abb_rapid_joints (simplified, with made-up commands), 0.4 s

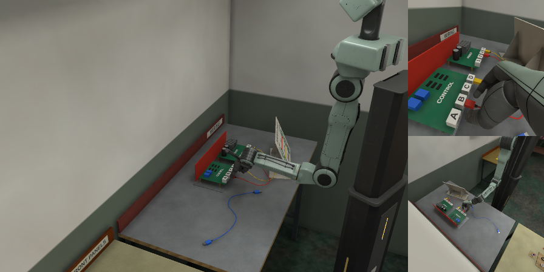R joints -25 -2 100 -40 -77 105, 565 84 79, 42 17 -89, 36 -93 0, 17, tips 19 30 149, 20 81 150, 8 52 88, -13 49 79. Torso joints 765. Base. Camera -627 1315 1221, 67 -57 -48, -66 -75 -1
MoveAbsJ [-25.2,-2.5,99.6,-39.7,-77.0,105.1], v10, fine, tool0;
g_MoveTo 17.4;
Set_thumb [19.5,30.1,149.0];
Set_index [20.1,81.3,149.6];
Set_middle [8.4,51.9,88.2];
Set_ring [-13.4,48.8,78.7];
Set_torso [764.9];
Set_base [0.0,0.0,0.0];

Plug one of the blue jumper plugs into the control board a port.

MoveAbsJ [-24.7,-3.9,106.8,-35.7,-86.0,86.2], v150, fine, tool0;
g_MoveTo 16.7;
Set_thumb [19.2,31.1,148.8];
Set_index [19.8,81.9,150.0];
Set_middle [7.9,52.4,89.2];
Set_ring [-13.4,48.7,79.4];
